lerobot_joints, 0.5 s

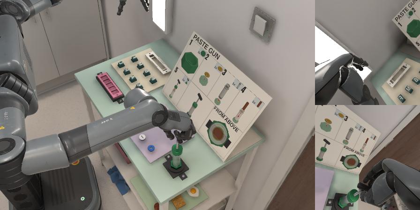R joints 122 111 -124 108 -96 49 -148, 537 -395 200, 5 -2 -100, 98 -18 5, 21, tips 17 27 123, 25 64 125, 6 65 125, -13 40 66. L joints 46 62 -21 123 57 -97 51, 571 219 268, 0 0 -100, -100 0 0, 96, tips 17 13 122, 29 -106 123, 6 -107 125, -18 -107 121. Torso joints 609. Base. Camera 287 -934 1038, 21 61 -76, 95 -32 0
{"right_j1.pos": 122.1, "right_j2.pos": 111.3, "right_j3.pos": -124.3, "right_j4.pos": 107.6, "right_j5.pos": -96.3, "right_j6.pos": 48.8, "right_j7.pos": -148.1, "right_grip.pos": 22, "right_thumb_x.pos": 16.5, "right_thumb_y.pos": 27.4, "right_thumb_z.pos": 123.2, "right_index_x.pos": 25.1, "right_index_y.pos": 64.4, "right_index_z.pos": 124.9, "right_middle_x.pos": 5.6, "right_middle_y.pos": 65.2, "right_middle_z.pos": 124.7, "right_ring_x.pos": -13.1, "right_ring_y.pos": 40.0, "right_ring_z.pos": 66.3, "left_j1.pos": 45.7, "left_j2.pos": 61.7, "left_j3.pos": -21.1, "left_j4.pos": 122.7, "left_j5.pos": 57.1, "left_j6.pos": -97.2, "left_j7.pos": 51.0, "left_grip.pos": 100, "left_thumb_x.pos": 16.9, "left_thumb_y.pos": 12.7, "left_thumb_z.pos": 121.9, "left_index_x.pos": 29.1, "left_index_y.pos": -106.0, "left_index_z.pos": 123.5, "left_middle_x.pos": 5.6, "left_middle_y.pos": -106.9, "left_middle_z.pos": 124.6, "left_ring_x.pos": -18.0, "left_ring_y.pos": -107.0, "left_ring_z.pos": 121.0, "t1.pos": 608.8, "forward.pos": 0.0, "left.pos": 0.0, "turn_left.pos": 0.0}

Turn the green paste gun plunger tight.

{"right_j1.pos": 121.7, "right_j2.pos": 111.4, "right_j3.pos": -124.5, "right_j4.pos": 107.6, "right_j5.pos": -96.1, "right_j6.pos": 47.9, "right_j7.pos": -148.3, "right_grip.pos": 0, "right_thumb_x.pos": 16.6, "right_thumb_y.pos": 33.7, "right_thumb_z.pos": 123.7, "right_index_x.pos": 23.6, "right_index_y.pos": 53.2, "right_index_z.pos": 125.0, "right_middle_x.pos": 5.6, "right_middle_y.pos": 57.1, "right_middle_z.pos": 124.8, "right_ring_x.pos": -13.2, "right_ring_y.pos": 40.0, "right_ring_z.pos": 65.9, "left_j1.pos": 45.8, "left_j2.pos": 61.7, "left_j3.pos": -21.2, "left_j4.pos": 122.7, "left_j5.pos": 57.1, "left_j6.pos": -97.2, "left_j7.pos": 51.0, "left_grip.pos": 100, "left_thumb_x.pos": 16.9, "left_thumb_y.pos": 12.7, "left_thumb_z.pos": 122.0, "left_index_x.pos": 29.1, "left_index_y.pos": -106.0, "left_index_z.pos": 123.5, "left_middle_x.pos": 5.6, "left_middle_y.pos": -106.9, "left_middle_z.pos": 124.6, "left_ring_x.pos": -18.0, "left_ring_y.pos": -107.0, "left_ring_z.pos": 121.0, "t1.pos": 608.8, "forward.pos": 0.0, "left.pos": 0.0, "turn_left.pos": 0.0}
